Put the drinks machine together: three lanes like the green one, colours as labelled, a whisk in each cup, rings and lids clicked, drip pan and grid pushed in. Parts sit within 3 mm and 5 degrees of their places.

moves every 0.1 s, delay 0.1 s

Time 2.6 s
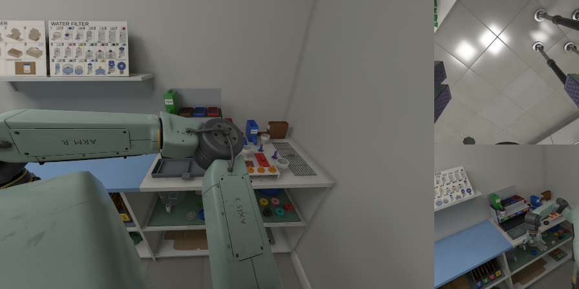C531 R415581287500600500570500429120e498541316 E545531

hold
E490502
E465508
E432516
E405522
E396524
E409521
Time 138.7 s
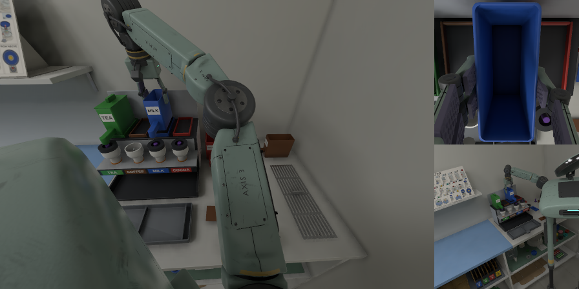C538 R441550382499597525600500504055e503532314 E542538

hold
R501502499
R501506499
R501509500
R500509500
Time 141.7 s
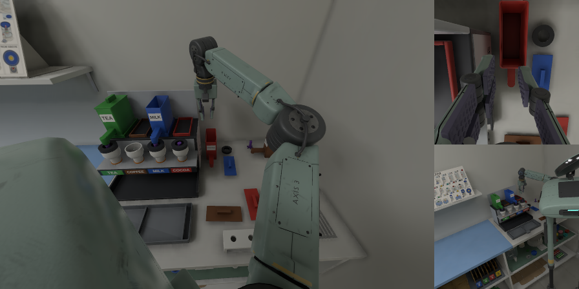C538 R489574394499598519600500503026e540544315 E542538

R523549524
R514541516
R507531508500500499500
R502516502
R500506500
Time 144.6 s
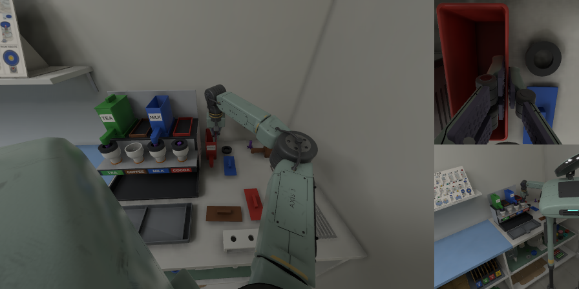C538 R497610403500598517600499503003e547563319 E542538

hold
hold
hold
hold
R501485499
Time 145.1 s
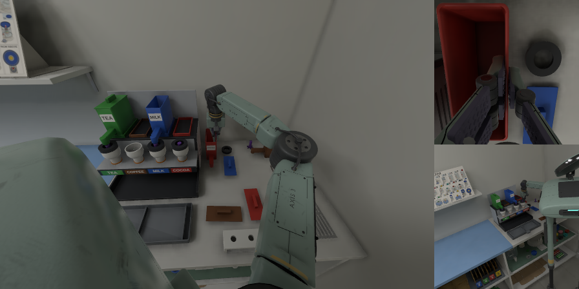C538 R497610403500598517600499503002e547563319 E542538

R503470497
R506455492
R511447487
R514444483500499500500
R514445481
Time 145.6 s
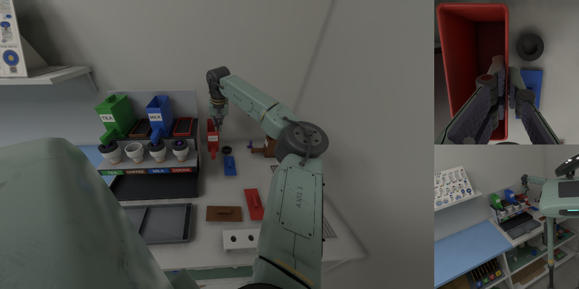C538 R501587398500598518600499504002e549552314 E542538

R512446479500499500500
R508444478
R498446478
R485449479
R470455482
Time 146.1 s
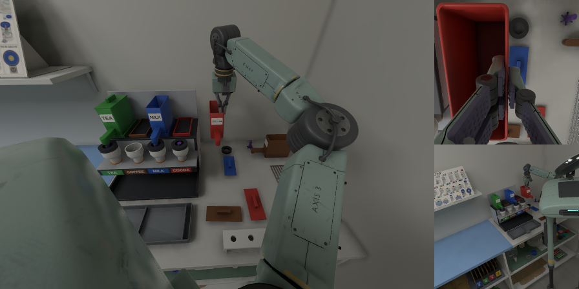C538 R503562388500598518600500505002e550541309 E542538

R458463487
R449473492
R445484496
R449494499
R456500500
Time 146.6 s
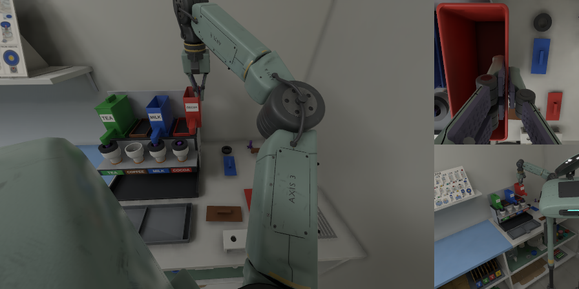C538 R477547383500598517600499505002e527531312 E542538

R472507501
R487512501
R497509501
R500503500
hold
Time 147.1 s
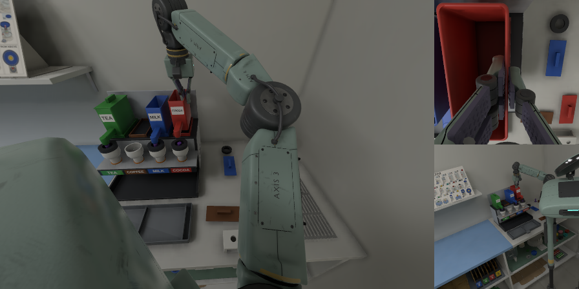C538 R469550383500598518600499505002e523532313 E542538

hold
R501503500
R501506500
R501509500
R500510500
R500510500
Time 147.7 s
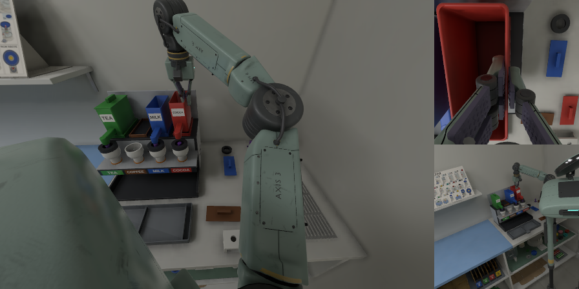C538 R469553383500598518600499505002e526533314 E542538

R500509500
R500505500
hold
hold
R500500500500500500511
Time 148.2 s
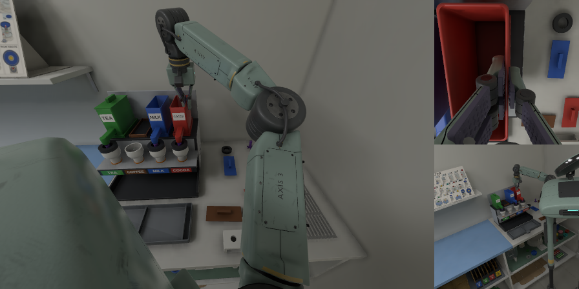C538 R469556383500598518600499505002e527535314 E542538

hold
hold
hold
R500498500
R500486500
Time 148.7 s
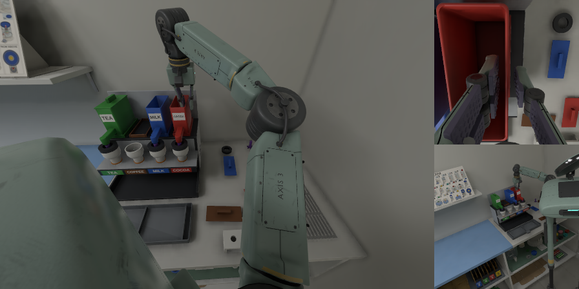C538 R469556383500598518600499505017e527534314 E542538

R501474500
R505472499
R511482497500500500517
R526500495501500500500
R538518493502500500500
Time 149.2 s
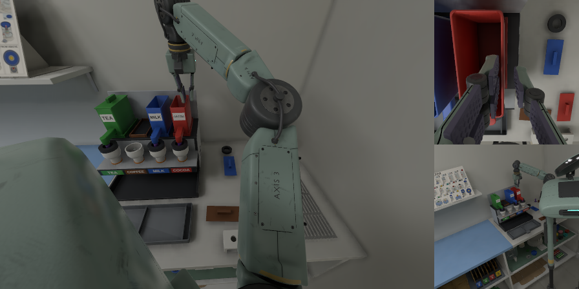C538 R471546383500598518600500505017e523530312 E542538

R543537492503501500500
R539555492503501500500e563528490
R534566491503500500500e561535489
R534558492505500500500
R532556492505500500500
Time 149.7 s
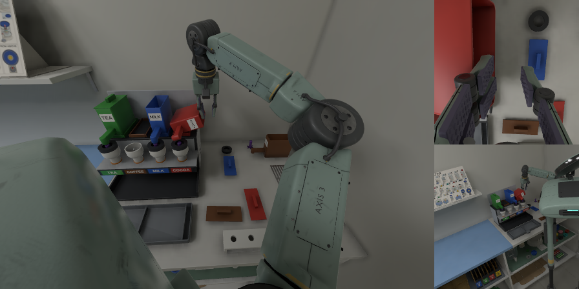C538 R493568378499597525600500503033e558543305 E542538

R531557494505501500500
R529559495504501500500
R527558494504501501500
R525558494504501501500
R523556495504501500500
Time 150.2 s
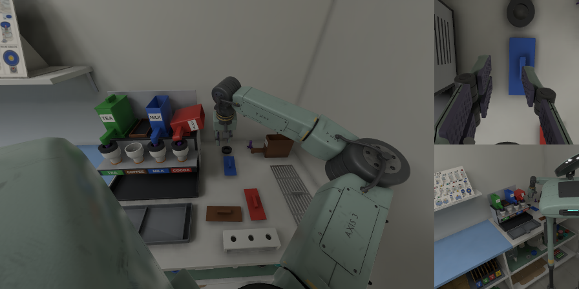C538 R508599375499594534600500502034e577559295 E542538

R516545496
R509533498501500500500
R504517499e505513497
R501506499
hold
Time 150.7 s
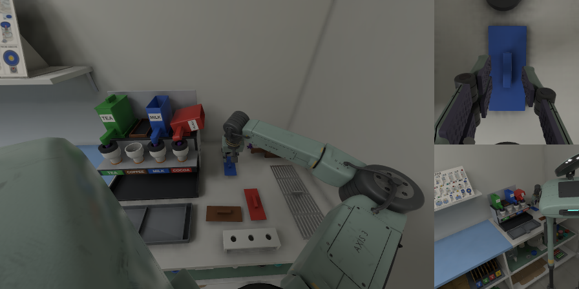C538 R514617374500593537600500501034e582567291 E542538

hold
R500510501
R500521502
R500525501
R500521500
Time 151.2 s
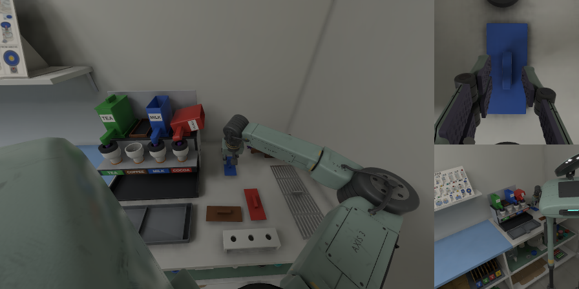C538 R514621374500593537600500501034e582570291 E542538

R500512499
hold
R500501500
R500501500500500500466
hold
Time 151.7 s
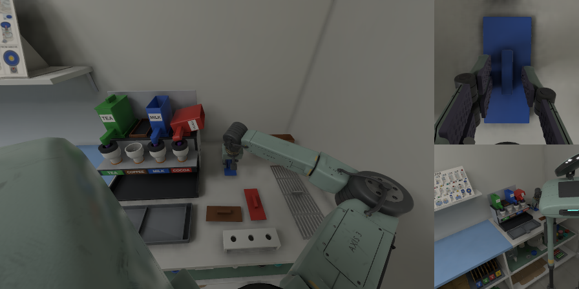C538 R514627374500593537600500501034e582572291 E542538

hold
hold
hold
hold
hold
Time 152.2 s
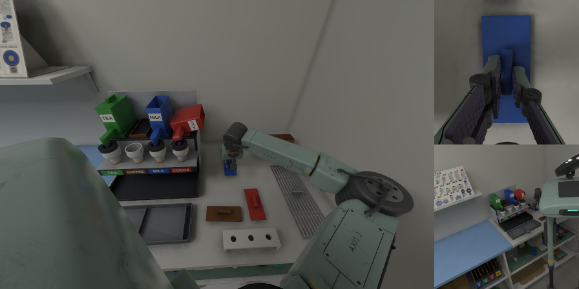C538 R514627374500593537600500501012e582573291 E542538

hold
hold
hold
hold
hold
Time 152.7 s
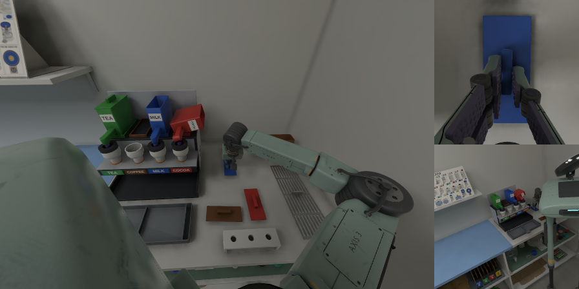C538 R514627374500593537600500501011e582572291 E542538

R499485501
R497469501
R492454501
R487446502
R484442503e485473510
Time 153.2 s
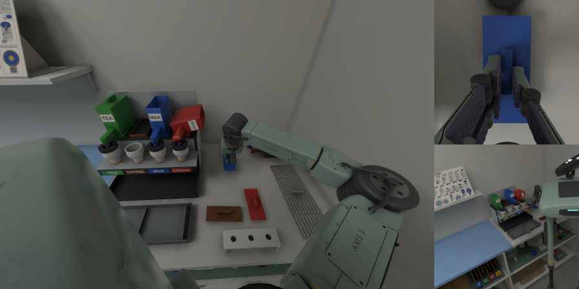C538 R512613374500593537600500501011e579563293 E542538

R482442503
R481442503
R480441503
R480442503
R480443503
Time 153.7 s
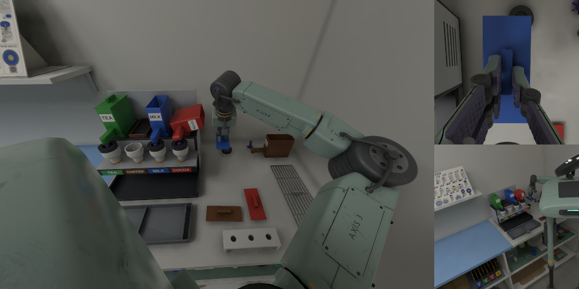C538 R502581376500593537600500501011e568547298 E542538

R479444504501499500500
R477442504
R476444504500499500500
R473444504e460480514
R466449504501499500500e454485518
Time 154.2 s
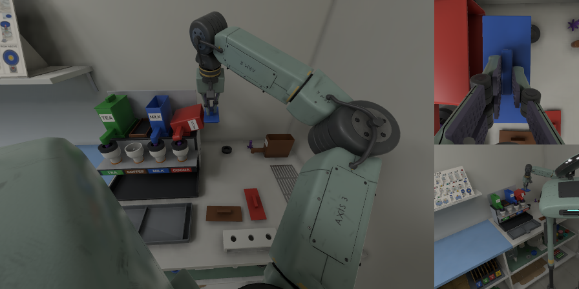C538 R492554378499593537600500503011e555535302 E542538

R459458504e449484515
R450472503501500499500
R442483503501499499500
R438493503e444497512
R440499503e446503511
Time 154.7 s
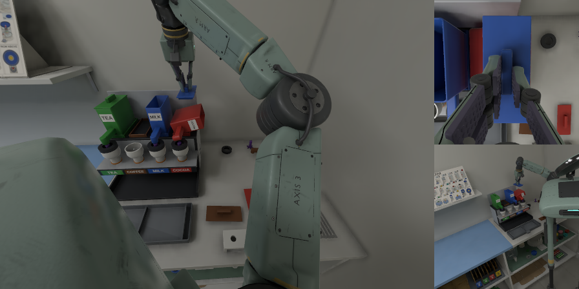C538 R465534380499593537600499504011e522527310 E542538

R445505503e451504507
R453509503
R470513502
R486516502
R496511501
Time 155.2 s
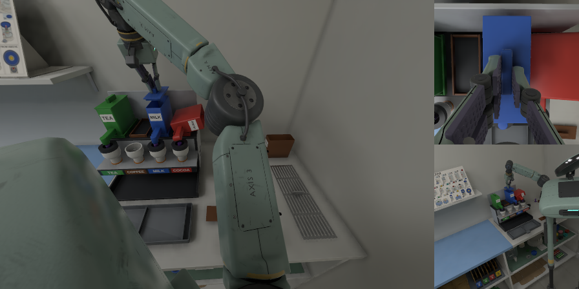C538 R442538381499593538600499504011e505530313 E542538

hold
hold
hold
hold
hold
R501504500
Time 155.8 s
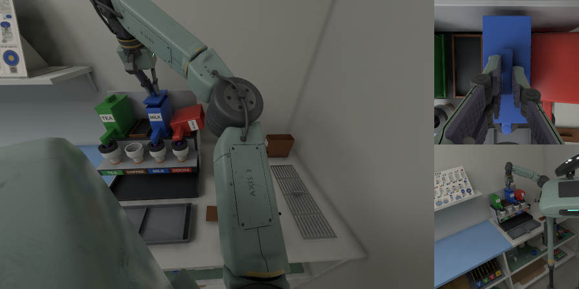C538 R441540381499593538600499504011e505530313 E542538

R501508499
R501510500
R500510500
R500510500
R500509499
